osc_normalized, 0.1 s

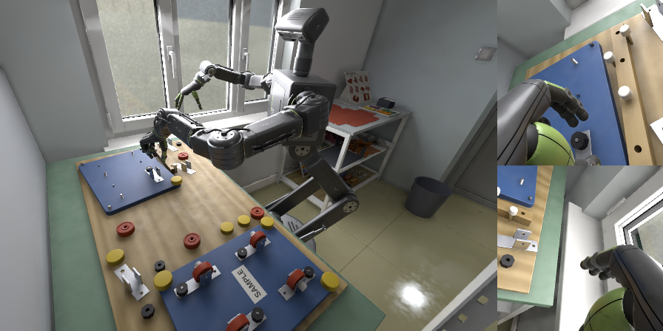R 480 -337 175, -1 0 -100, 99 16 -1, 96, tips 15 -12 123, 21 106 124, 4 106 125, -13 107 122, -28 104 102. L 580 43 87, 1 0 -100, -78 62 0, 42, tips 15 -18 124, 23 -75 125, 6 -76 125, -10 -40 66, -22 -39 59. Base. Camera 364 882 565, -16 -84 -52, -99 14 8

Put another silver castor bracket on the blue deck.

[0.000, 0.000, 0.000, 0.000, 0.000, 0.000, -1.00, 0.000, 0.000, 0.000, 0.000, 0.000, 0.000, 0.000, 0.000, 0.000, 0.000, 0.000, 0.000, 0.000, 0.000, 0.000, -0.027, -0.004, -0.001, 0.001, 0.000, -0.107, 0.12, 0.000, 0.000, 0.000, 0.000, 0.000, 0.000, 0.000, 0.000, 0.000, 0.000, 0.000, 0.000, 0.000, 0.000, 0.000, 0.000, 0.000, 0.000]
